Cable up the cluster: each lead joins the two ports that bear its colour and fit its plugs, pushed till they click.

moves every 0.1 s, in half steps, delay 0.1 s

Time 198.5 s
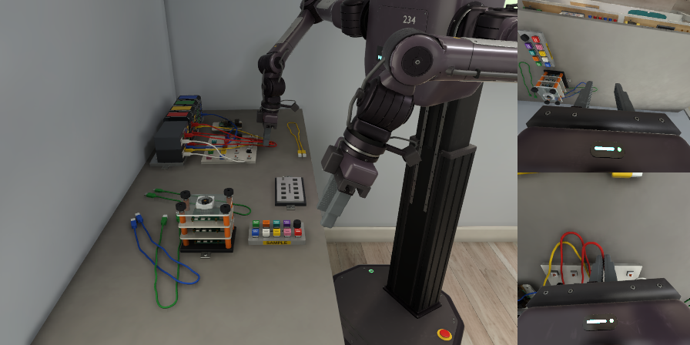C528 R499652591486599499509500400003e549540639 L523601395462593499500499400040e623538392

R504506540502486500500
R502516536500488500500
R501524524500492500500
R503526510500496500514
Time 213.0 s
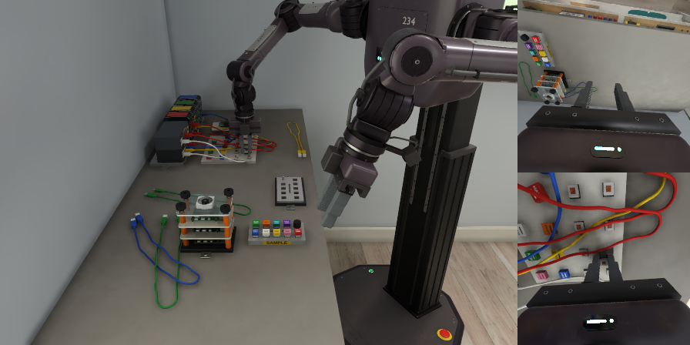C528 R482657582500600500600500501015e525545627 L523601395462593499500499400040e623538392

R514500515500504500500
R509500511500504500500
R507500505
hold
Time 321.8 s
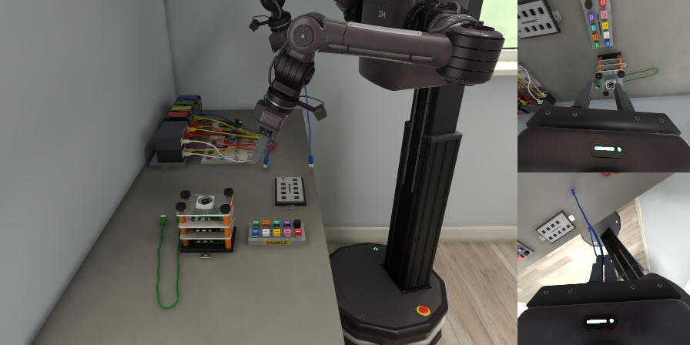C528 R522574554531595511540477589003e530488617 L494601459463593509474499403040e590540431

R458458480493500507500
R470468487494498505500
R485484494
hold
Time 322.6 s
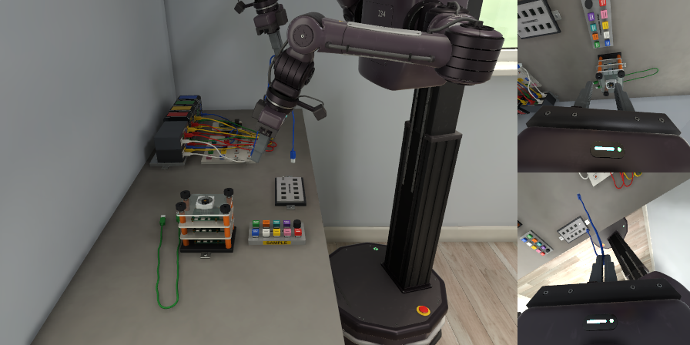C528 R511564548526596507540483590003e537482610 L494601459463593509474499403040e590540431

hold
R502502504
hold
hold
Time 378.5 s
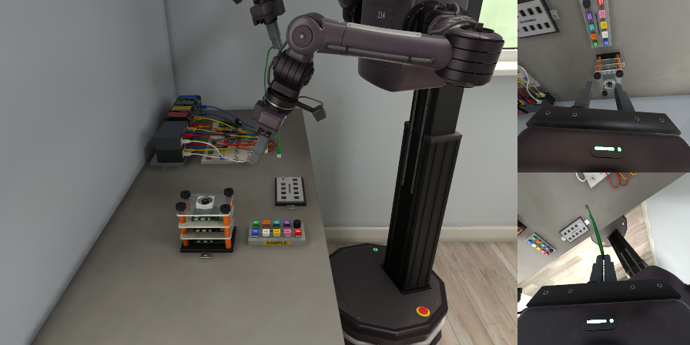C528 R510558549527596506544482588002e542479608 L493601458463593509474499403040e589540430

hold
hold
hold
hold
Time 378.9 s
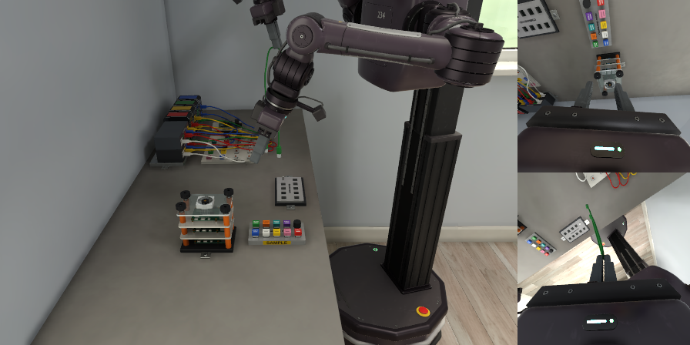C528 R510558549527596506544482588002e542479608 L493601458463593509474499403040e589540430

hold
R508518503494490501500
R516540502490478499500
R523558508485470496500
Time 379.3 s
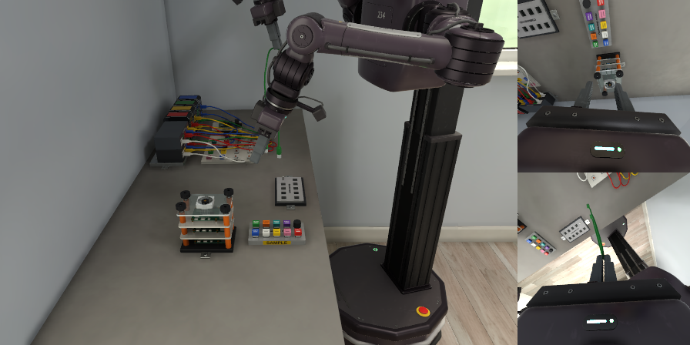C528 R510559549527596505542484589002e540480610 L494601457463593509474499403040e589540430

R527568511481466494500
R526570519481470492500
R523568530483476492500
R519564542485484490500
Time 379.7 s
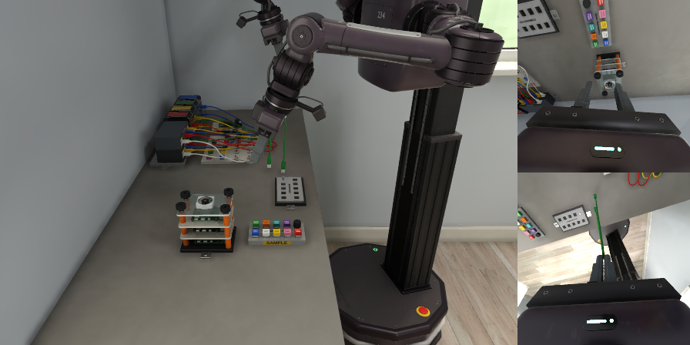C528 R515574551530595500519494598002e532487620 L493601458463593509474499403040e589540430

R516558553489490487500
R511548563490500485500
R507542568492506485500e487544562
R506540572495508487500e485556566
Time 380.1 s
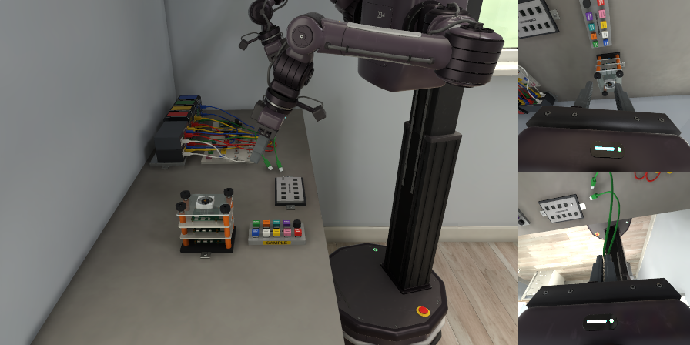C528 R518587561540592493511502599002e528495632 L493601458463593509474499403040e589540429

R504538572495510487500e489562566
R504536572495510487500e497562567
R506536572495510487500e502562560
R506538572495510487500
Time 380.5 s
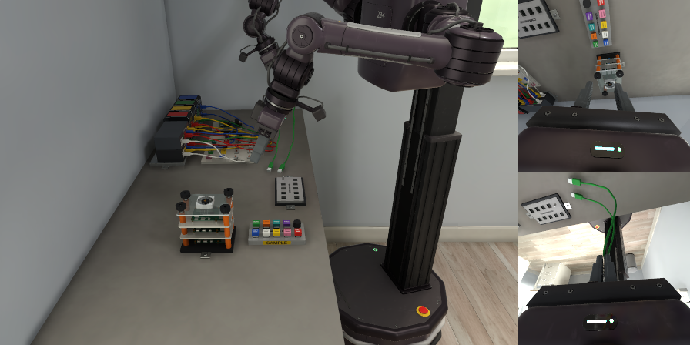C528 R519596577549586485519506598002e527509648 L493601458463593509474499403040e589541429

R504538570495510487500
R503538568495510489500
R505542568495508490500
R503546566497504492500
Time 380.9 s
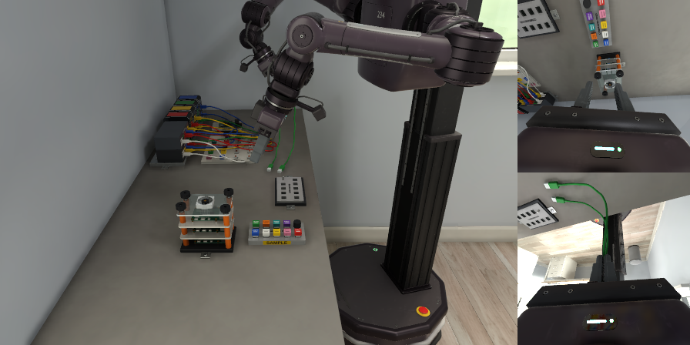C528 R520606594556579476528508596002e532520662 L493601458463593509474499403040e589540429

R503548564498502496500e506530517
R504550560500500500500e506532517
R506554556502498502500
R506556554505496506500e501526506
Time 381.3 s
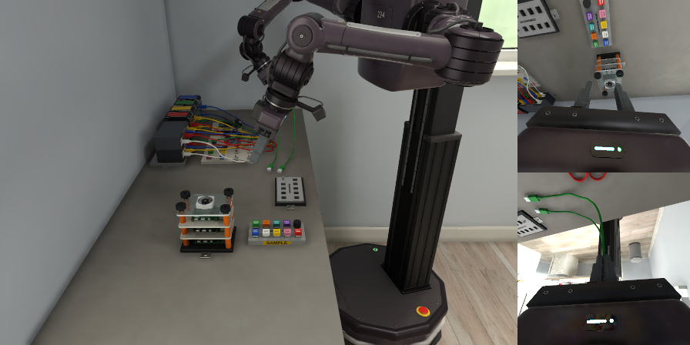C528 R520615607558577474530509595002e533525665 L493601458463593509474499403040e589540429

R504558552507494509500e501528506
R503560550507494509500e501528508
R503560548507492511500e503534508
R505562548507492511500e507536513
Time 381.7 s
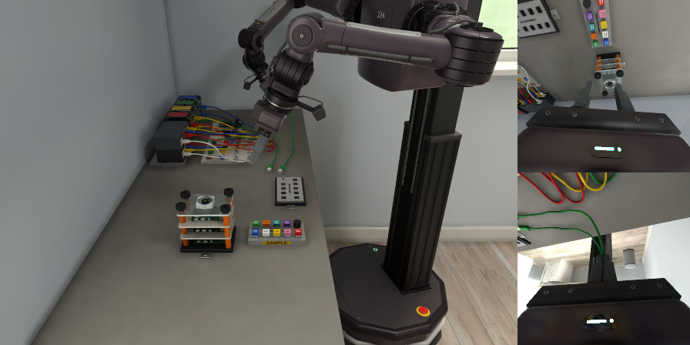C528 R521629618555581480526506596002e535531668 L493601458463593509474499403040e589540429

R505562548507492511500e505532508
R503560548507492511500e505528508
R503562548507492511500e505530508
R503562546507494511500e507532505
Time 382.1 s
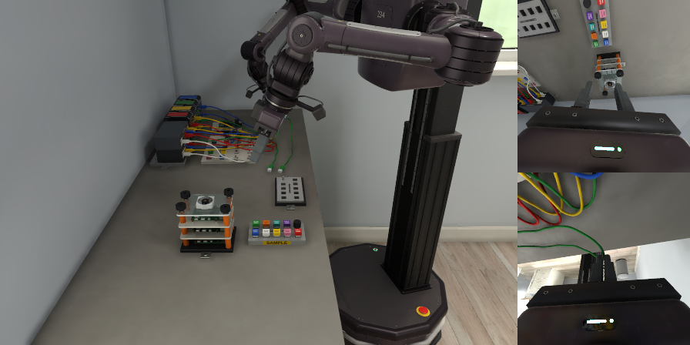C528 R522645630549587489518503598002e537540671 L493601458463593509474499403040e589541429

R505562542505494510500e504532504
R505552530503494508500e500526500
R502538516e496524496
R501520506
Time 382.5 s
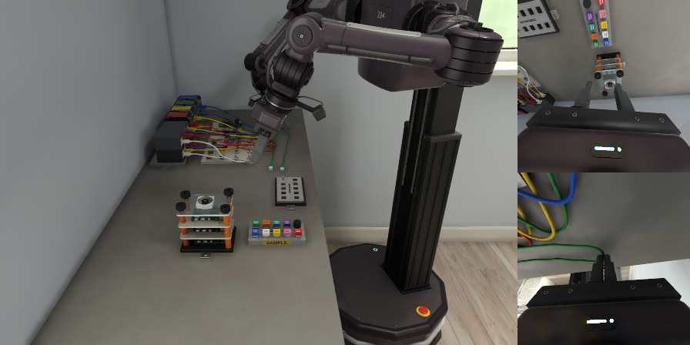C528 R522656638544589493514500599002e538545672 L493601458463593509474499403040e589541429

hold
hold
hold
hold
hold
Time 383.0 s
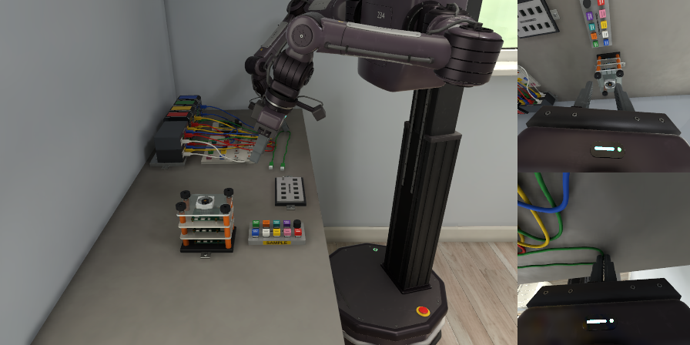C528 R522659639544590494514500599002e538546672 L493601458463593509474499403040e589541430

R502498498
hold
R502498498
hold
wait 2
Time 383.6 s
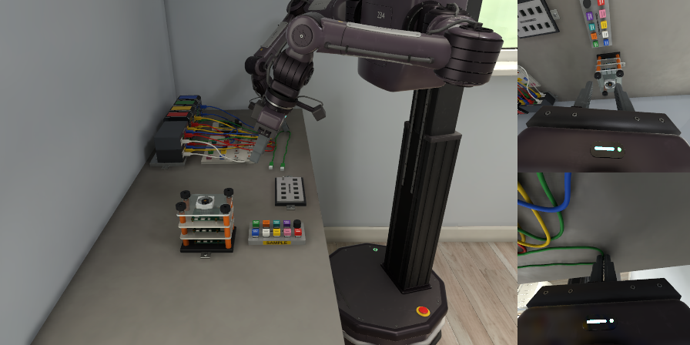C528 R522659638544590494514500599002e538546672 L493601458463593509474499403040e589541430

hold
R502500500500500502514
hold
R502498500500500500500
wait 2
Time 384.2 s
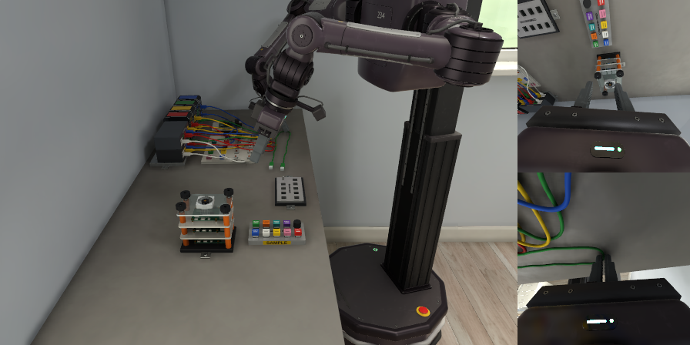C528 R522659638543590494514500599011e538546672 L493601458463593509474499403040e589541430

hold
R498490500
R490472501
R481452490500508500509
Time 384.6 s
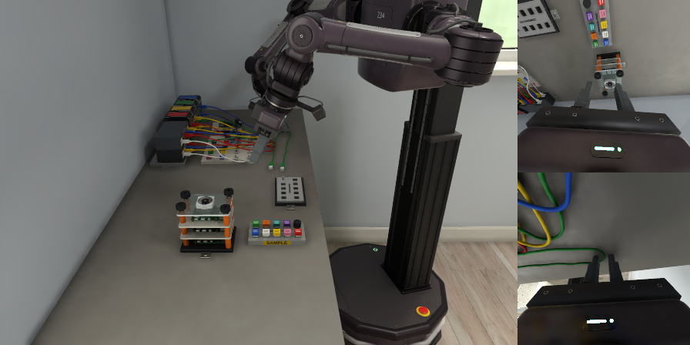C528 R521657638543590494514500599016e539546672 L493601458463593509474499403040e589541430

R475434471500524502500
R476436444502544502500
R481452418502558502500
R481472399500564502500
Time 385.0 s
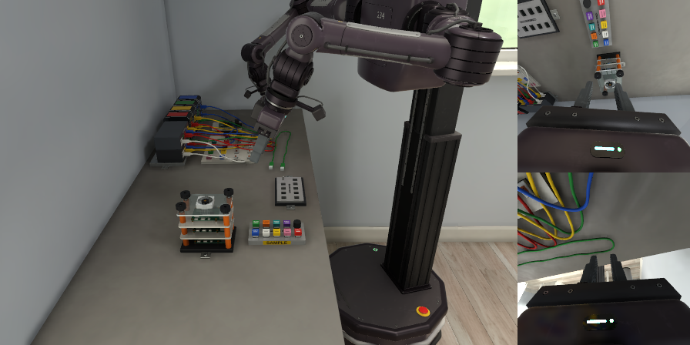C528 R516646632540590487532500595025e541543674 L493601458463593509474499403040e589541430

R482484393500564502500
R482490389500564502500e487500491
R482494389500564502500
R480496390502564502500
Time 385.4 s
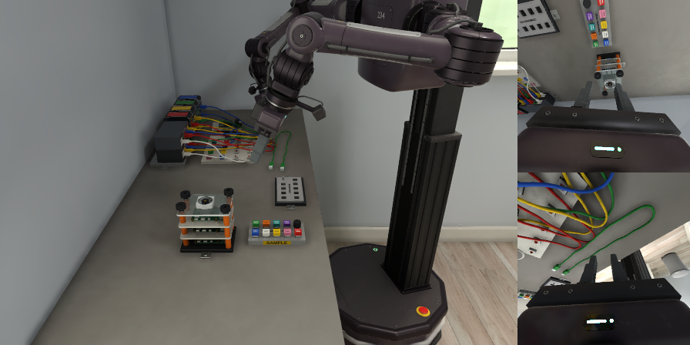C528 R512642608528591470572500569025e541544674 L493601458463593509474499403040e589541430

R482498391502562502500
R482498389500562502500
R480496390500562502500
R483506399502558502500e446514448
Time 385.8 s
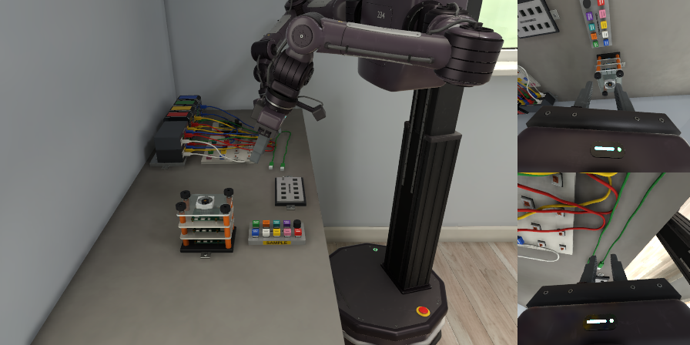C528 R506641581508592462597500522025e532547666 L493601458463593509474499403040e589541430

R487522415502550500500e445518438
R490534443500534500500
R497538476500516500500
R500528498
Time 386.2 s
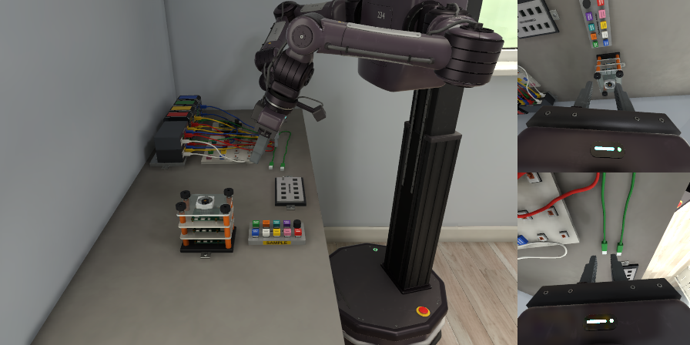C528 R504645565497593462600500492025e524551658 L493601457463593509475499403040e589541430

R502514504
hold
hold
hold
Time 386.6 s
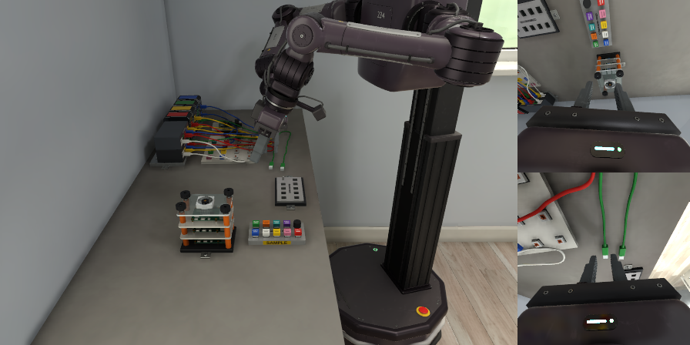C528 R503649564496593463600500490025e523553656 L493601458463593509474499403040e589541429

hold
hold
R500498504
hold
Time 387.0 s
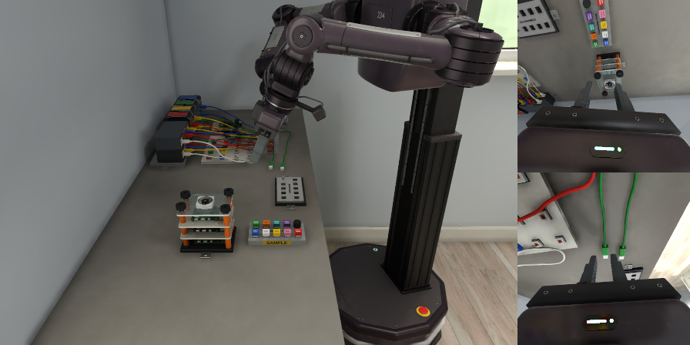C528 R503649564496593463600500490025e523553656 L493601458463593509474499403040e589541429

hold
hold
R504520498496504500500
R507538491494506501500
R507544487496504500500
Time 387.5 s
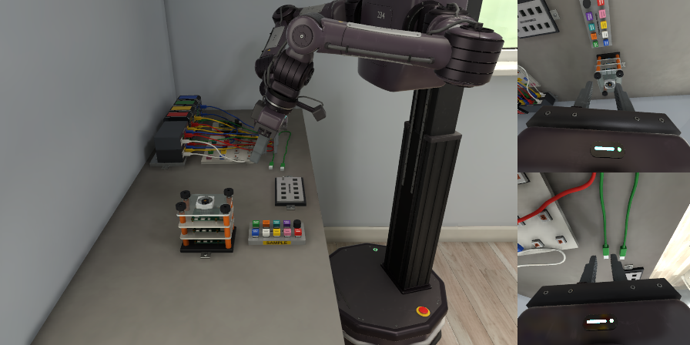C528 R503651564496592462599500489025e524554656 L493601458463593509474499403040e589541429

R502540486498504500500
R503526490
R502512498
hold
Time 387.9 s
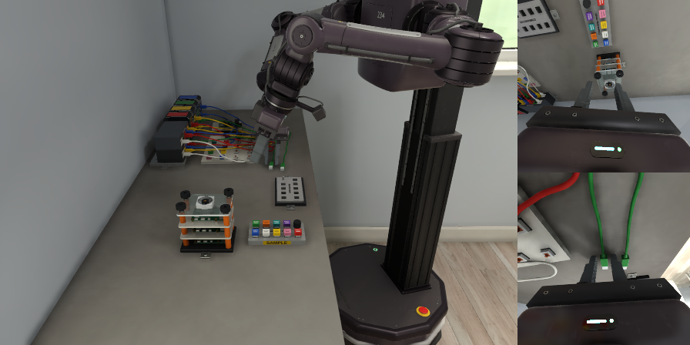C528 R504660562495592460599500486025e523559653 L493601458463593509474499403040e589541429

hold
hold
R502504500500500500475
hold
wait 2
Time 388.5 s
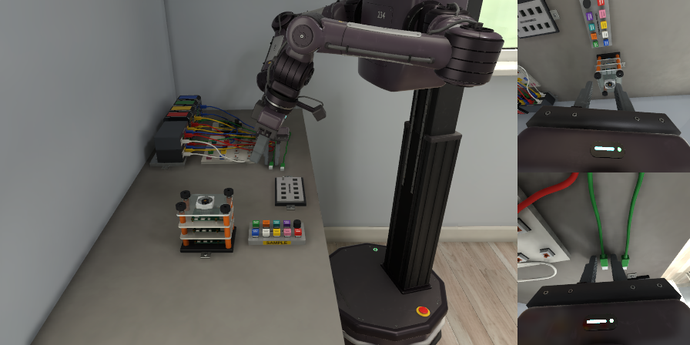C528 R504660561494591460599500486025e523559653 L493601458463593509474499403040e589541430

hold
hold
hold
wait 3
R500484502
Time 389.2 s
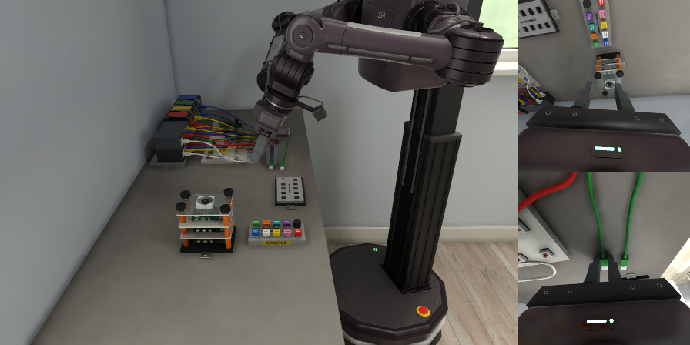C528 R504660561494591460599500486012e523559653 L494601458463593509474499403040e589541430

R500458504
R501426508498504502500e509462525
R504404516498508500500e516454534
R506390521498510500500e524456540
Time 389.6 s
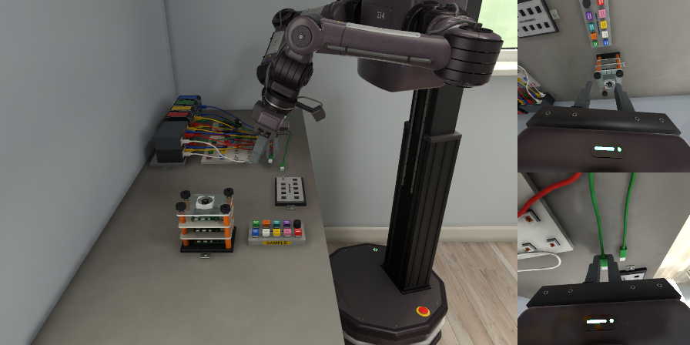C528 R504651562493591459599501485012e524555657 L493601458463593509474499403040e589541429

R505388528496510500500e533456541
R500390534496514500500
R494392541496518500500
R490398555496522500500
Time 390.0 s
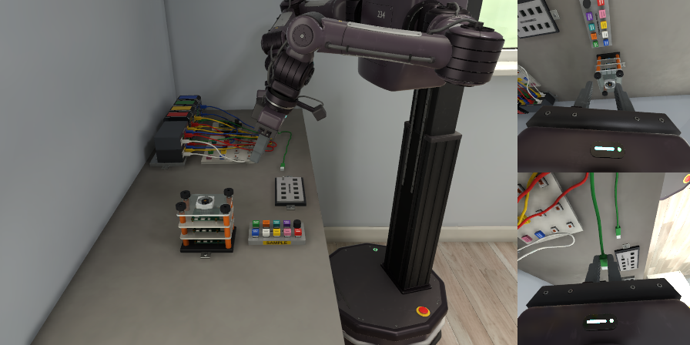C528 R504627568489590458597501476012e532545667 L493601458463593509474499403040e589540429

R485408568494528501500
R479420581494532503500
R473430589494534503500
R470440594492536503500
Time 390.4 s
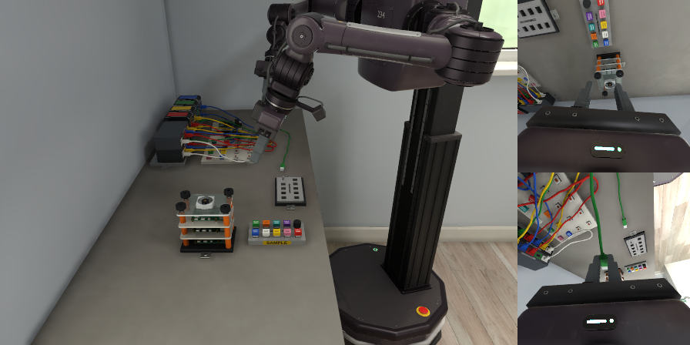C528 R500606582479588458590501456012e548541678 L493601458463593509474499403040e589540429

R468446596492538505500
R466450598494540505500
R462456599496542504500e554512512
R456468599498544502500e537512504
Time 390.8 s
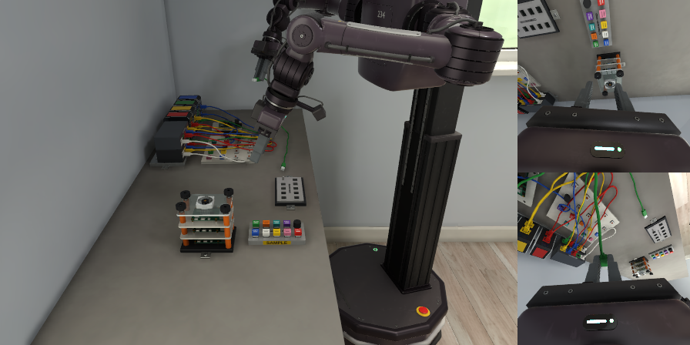C528 R493594604464585461573500432012e567542685 L493601458463593509474499403040e589540430

R450484600498546500500e520508502
R444502599500548500500e504504498
R440520595502548498500
R437536587504546496500
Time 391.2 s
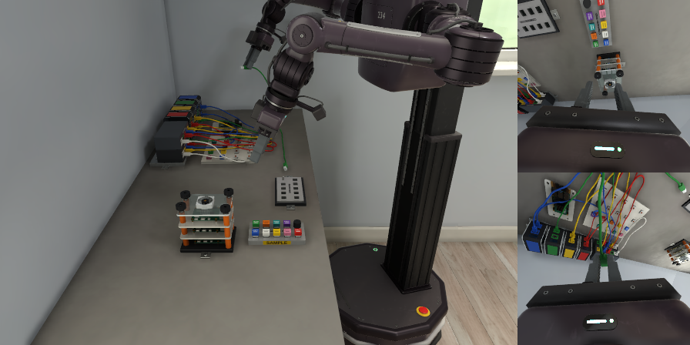C528 R482590626452584475546499411012e574544686 L493601458463593509475499403040e589541430

R436550579503544494500
R437560569503542494500
R438570561503536492500
R441582547501528492500
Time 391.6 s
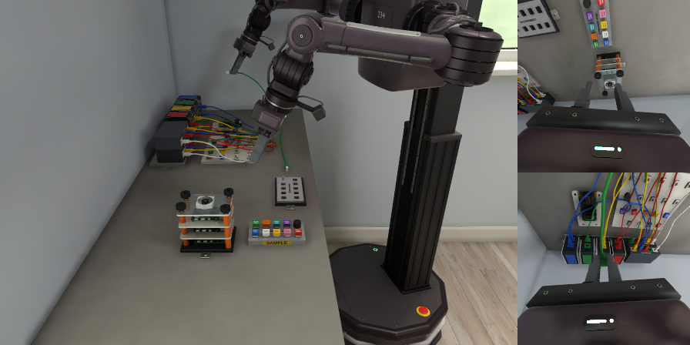C528 R468600644451587493513499401012e566542685 L493601458463593509474499403040e589541430

R445592532501520492500
R451600515501510494500
R456604503499502494500
R464602498500500496500e434512467
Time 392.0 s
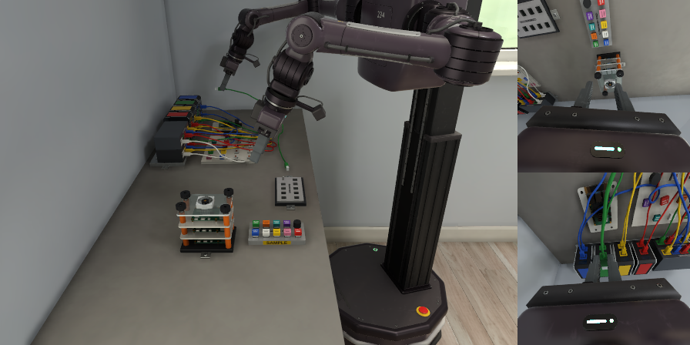C528 R455620652457590501497499400012e552543680 L493601458463593509474499403040e589541430

R469594495
R477570496500498500500
R487548495
R496522496
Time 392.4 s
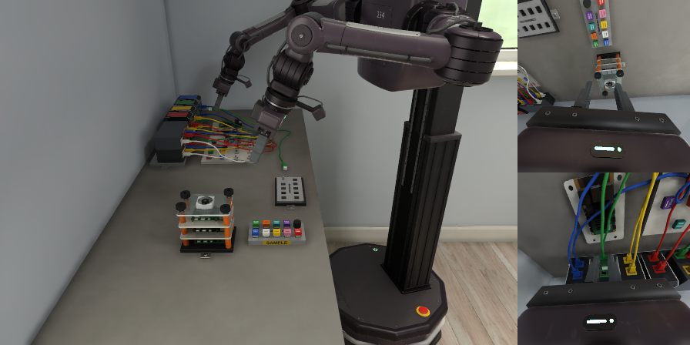C528 R447640652459591501497499400012e541546674 L493601458463593509474499403040e589540429

R502506498
hold
hold
hold
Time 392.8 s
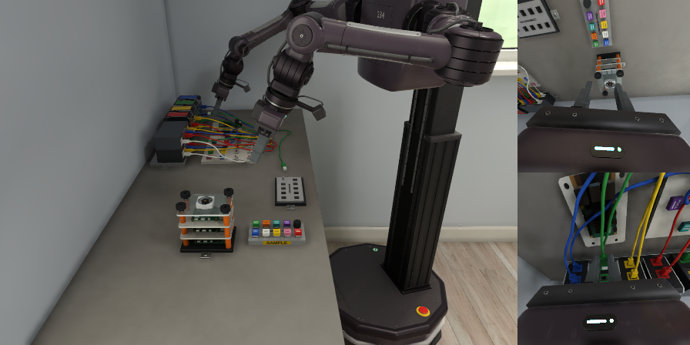C528 R446643652459591500497499400012e540547673 L493601458463593509474499403040e589540429

hold
R502498496
hold
hold
hold
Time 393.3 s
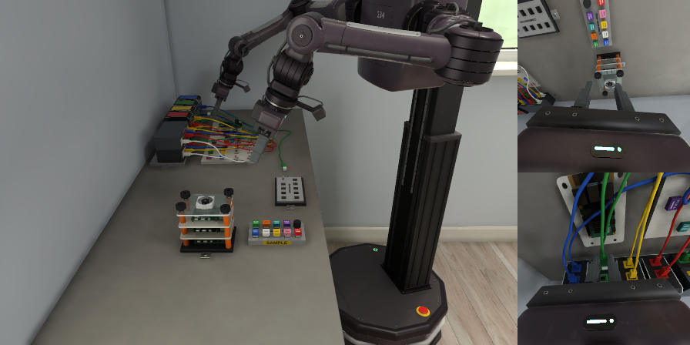C528 R446644652459591500497499400012e540547673 L493601458463593509474499403040e589540429

R487494505502502500500
R471492511
R465494510
R469496507502500500500
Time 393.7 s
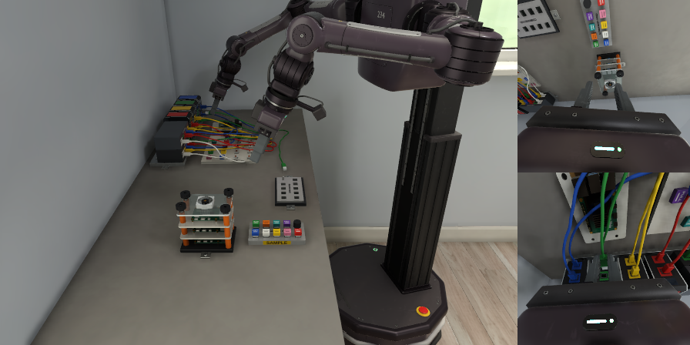C528 R443643653459591501497500400012e537547671 L493601458463593509474499403040e589540429

R482496502
hold
hold
hold
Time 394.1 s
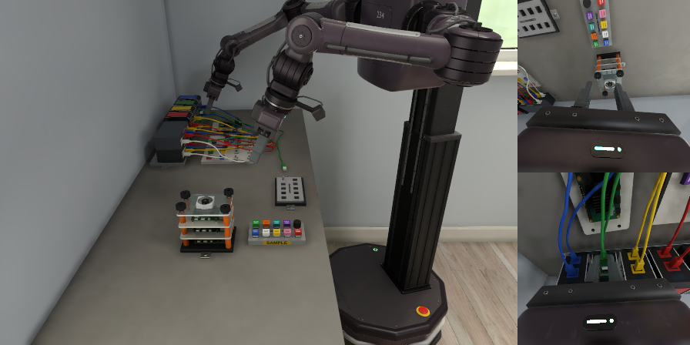C528 R438643654460591502497501400012e534548668 L493601458463593509474499403040e589540429

hold
hold
R502498502
hold
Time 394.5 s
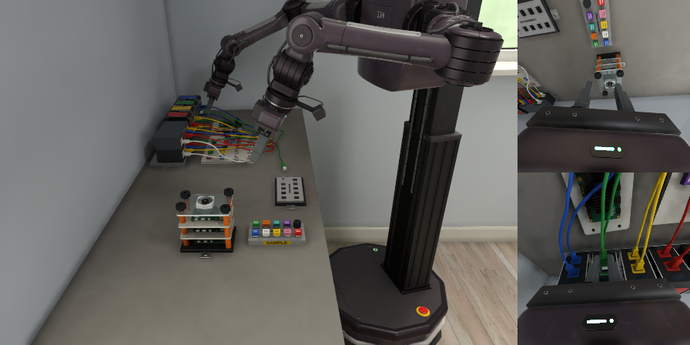C528 R438643654459591502497501400012e534548668 L493601458463593509474499403040e589540429

hold
hold
R502498500
R498498498
R494498499498502500500
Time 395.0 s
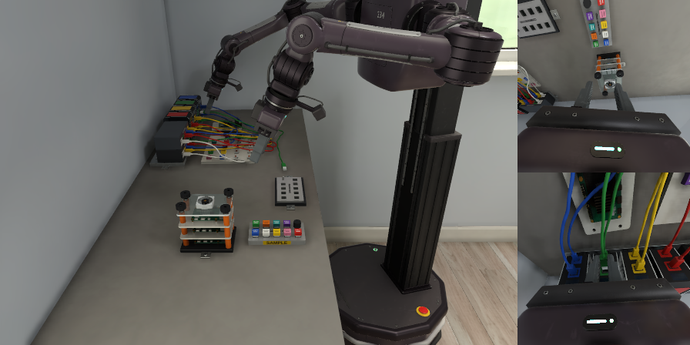C528 R438643654459591502497501400012e534548668 L493601458463593509474499403040e589540429

R492498499
R492498499
R492498499
R492498501
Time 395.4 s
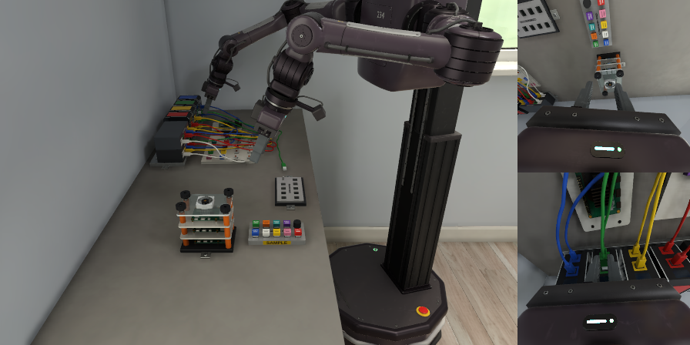C528 R436643654459591502496500400012e532549667 L493601458463593509474499403040e589540429

R492498501
R488498501
R486498502
R486498502
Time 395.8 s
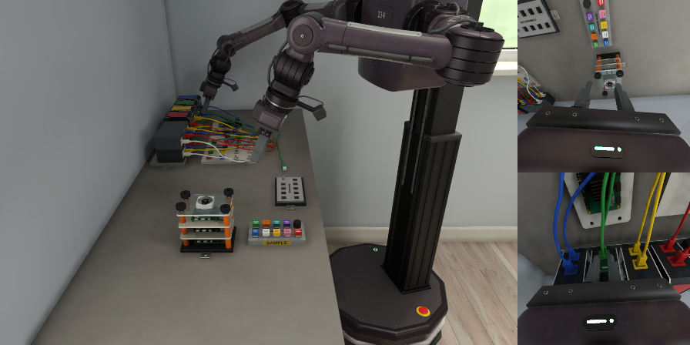C528 R434643654460592501496500400012e530549664 L494601458463593509474499403040e589540429

R484498502
R480498502500500502500
R478498502
R476498503
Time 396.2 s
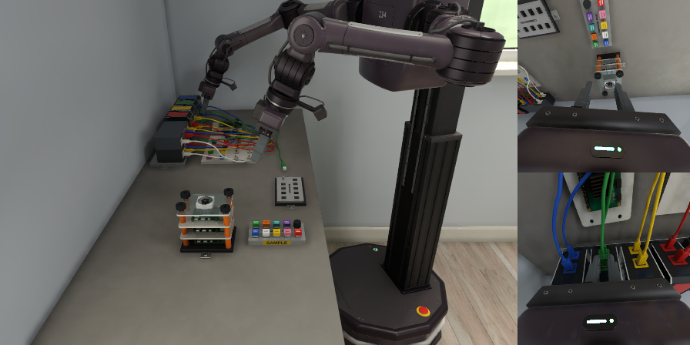C528 R433642654461592501496500400012e528549663 L494601458463593509474499403040e589541430

R474500503
R472498503
R498502502500500500500
R498500502500500504500
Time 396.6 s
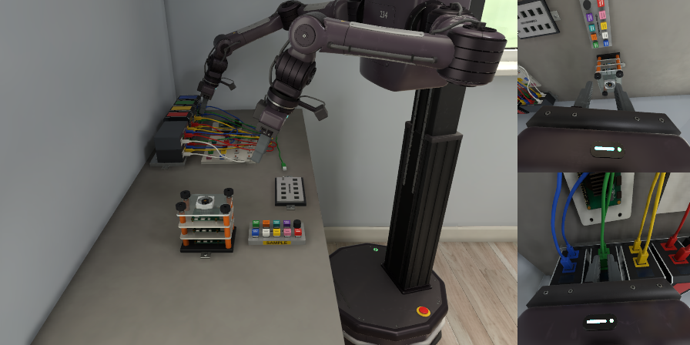C528 R433642654462593501496500400012e527550661 L494601458463592509474499403040e589541430

hold
hold
hold
hold
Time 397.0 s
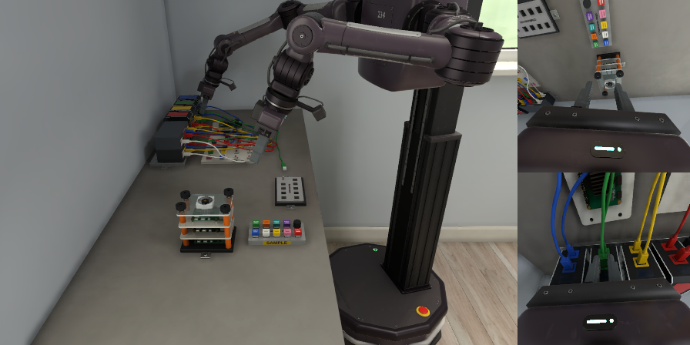C528 R433643654461592501497500400012e528550663 L494601458463593509474499403040e589541430

R500498498500502504500
R504498500
R506498499
hold
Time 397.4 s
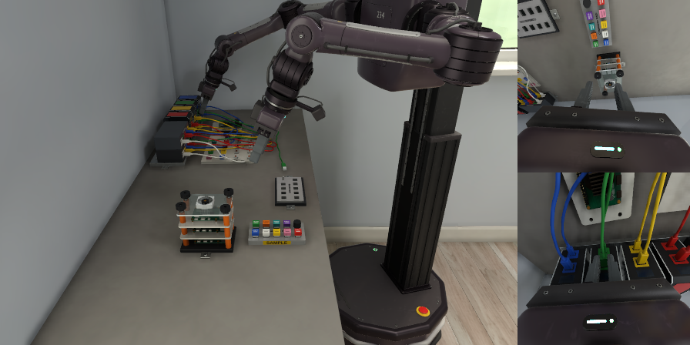C528 R433643654460592502496500400012e529549664 L493601458463593509474499403040e589541430

hold
R506498499500500500510
R506498499500500500505
hold
hold
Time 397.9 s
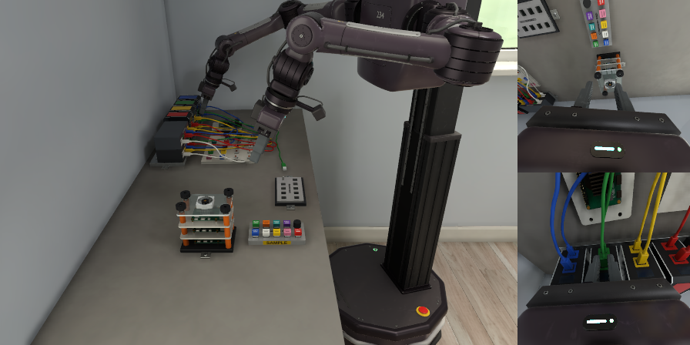C528 R433643654460592502496500400021e530549664 L493601458463593509475499403040e589540429

R508488499
R514472498
R527452489500494502507
R544434475500482502500
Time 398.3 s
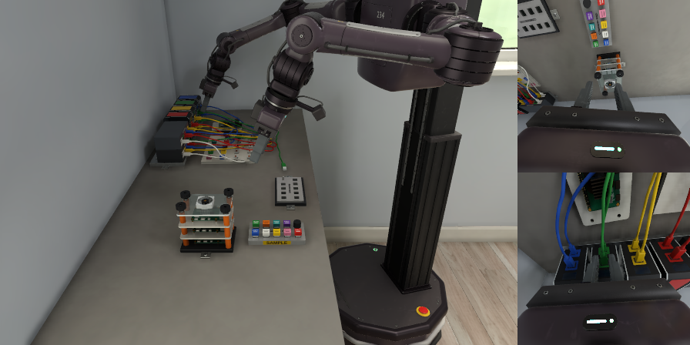C528 R435639654460592502496500400017e531548666 L493601458463593509474499403040e589540429

R558434456500470502500
R563446435500458502500
R570462422500452500500
R571474416498452500500
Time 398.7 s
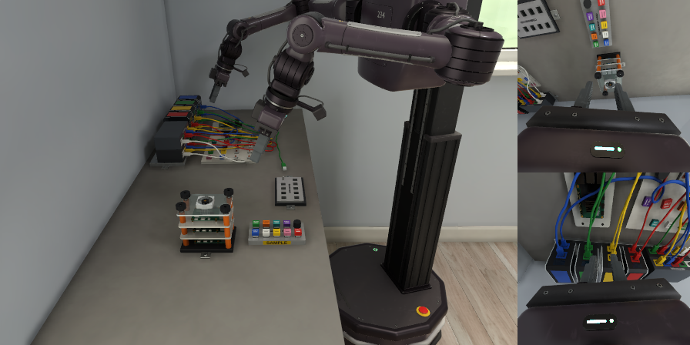C528 R450625640460591490527501404024e544544676 L494601458463593509474499403040e589540429

R573486414498454502500
R575494415498456502500
R575496415498456500500
R575498415498456500500
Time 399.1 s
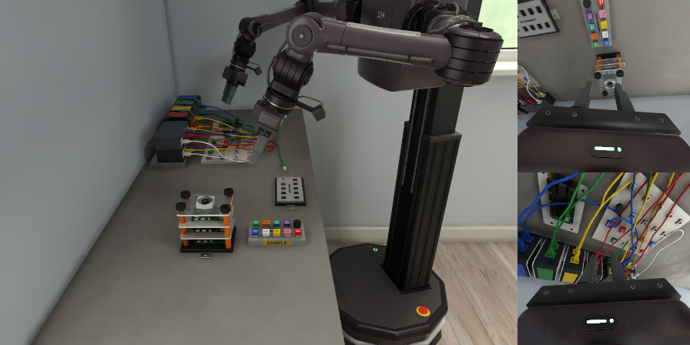C528 R465623621464590475558500418024e551544679 L493601458463593509474499403040e589541429

R575500415498456500500
R575500415498458500500e494496499
R575498415498458502500e487496495
R575498415498458502500e481500492
